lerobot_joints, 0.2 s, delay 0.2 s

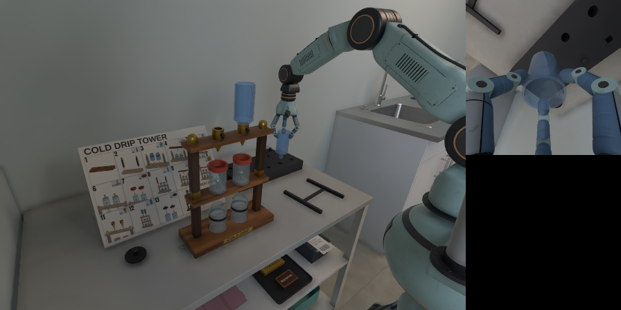R joints 6 47 70 1 57 -23, 616 -72 193, 0 0 -100, 96 27 0, 50, tips 0 -32 146, 29 17 146, -29 17 146. Torso joints 308. Base. Camera -106 705 568, 74 -52 -42, -57 -82 3
{"j1.pos": 6.5, "j2.pos": 46.8, "j3.pos": 70.2, "j4.pos": 0.5, "j5.pos": 57.5, "j6.pos": -22.6, "grip.pos": 35, "thumb_x.pos": 0.0, "thumb_y.pos": -31.7, "thumb_z.pos": 145.8, "index_x.pos": 28.6, "index_y.pos": 16.9, "index_z.pos": 145.9, "middle_x.pos": -28.9, "middle_y.pos": 16.9, "middle_z.pos": 146.1, "t1.pos": 308.3, "forward.pos": 0.0, "left.pos": 0.0, "turn_left.pos": 0.0}

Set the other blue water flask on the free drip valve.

{"j1.pos": 2.9, "j2.pos": 33.2, "j3.pos": 84.0, "j4.pos": 0.1, "j5.pos": 57.4, "j6.pos": -18.8, "grip.pos": 24, "thumb_x.pos": 0.0, "thumb_y.pos": -16.3, "thumb_z.pos": 140.2, "index_x.pos": 9.6, "index_y.pos": 4.9, "index_z.pos": 137.9, "middle_x.pos": -9.4, "middle_y.pos": 5.0, "middle_z.pos": 138.4, "t1.pos": 308.3, "forward.pos": 0.0, "left.pos": -0.1, "turn_left.pos": 0.0}
